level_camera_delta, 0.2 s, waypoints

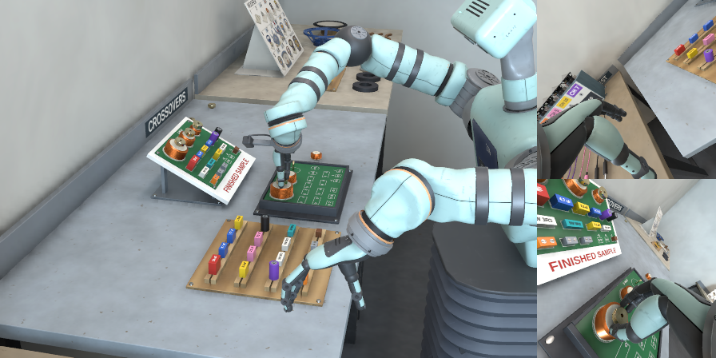R 36 627 1388, 0 100 0, 11 0 99, 29, tips 12 18 105, 18 60 105, 4 60 105. L 83 544 789, 0 100 0, 100 0 -5, 81, tips 13 10 103, 18 -89 104, 3 -90 105. Base. Camera 1538, 0 41 91, 100 -1 0

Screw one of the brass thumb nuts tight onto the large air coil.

R500500500500501500499t500502500i500499500m500499500 L500500500 B500500500
